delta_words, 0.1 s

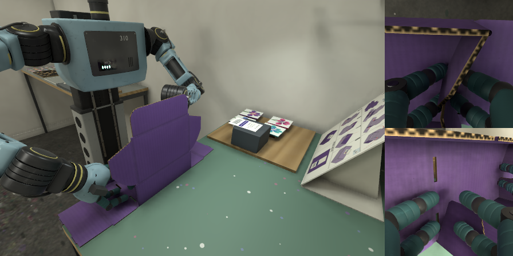R -176 384 388, 45 71 55, 44 -71 55, 20, tips 18 -18 131, 19 18 131, -19 13 129, -19 -18 131. L -56 399 546, -4 100 -5, 62 6 78, 0, tips 18 7 130, 19 -8 131, -19 -7 130, -19 8 130. Base. Camera 416, 1 45 89, 100 -3 0

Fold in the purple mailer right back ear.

R left 5 down 1 near 6 tipaway 0 close 1t500500500i500500500m500511503r500500500 L left 1 down 14 near 1 tipaway 0t501496499i500510496m500508497r500491497 B500500500
